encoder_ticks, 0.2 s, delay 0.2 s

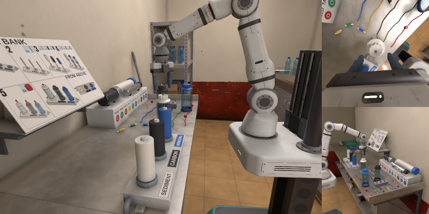R joints 12 11 104 1 66 -135, 510 -93 228, -1 1 -100, -84 -55 0, 72. Torso joints 495. Base. Camera 431 832 413, 9 -95 -30, -100 -9 -3
2184,2168,3232,2055,2800,509,72,495,0,0,2048

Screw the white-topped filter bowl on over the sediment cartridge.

2190,2197,3278,2054,2726,502,72,495,0,0,2048
